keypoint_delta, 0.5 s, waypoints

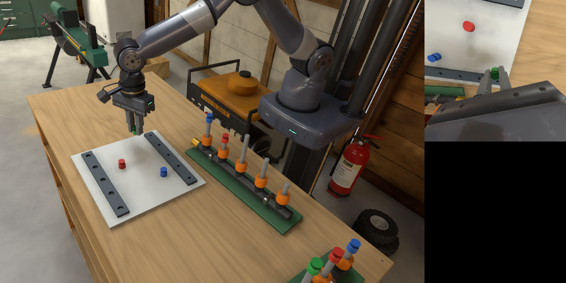R -178 507 704, 1 100 0, -89 0 45, 18. Base. Camera 577, 6 60 80, 100 -10 0

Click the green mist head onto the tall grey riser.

R660414435485500512515500492 B500500500
